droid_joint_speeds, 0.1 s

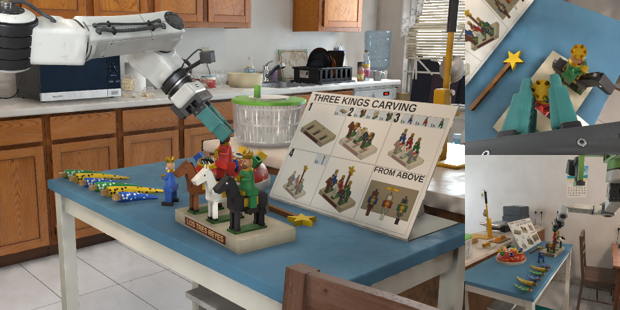R joints 20 70 -90 103 -150 75 67, 852 294 214, 67 22 -71, 32 -95 1, 20. Torso joints 589. Base. Camera 1445 -720 403, -48 85 -20, 87 49 0

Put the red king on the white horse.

[0.00, -0.03, -0.03, -0.02, -0.04, -0.03, 0.01, 1.00, 0.000, 0.000, 0.000, 0.00]
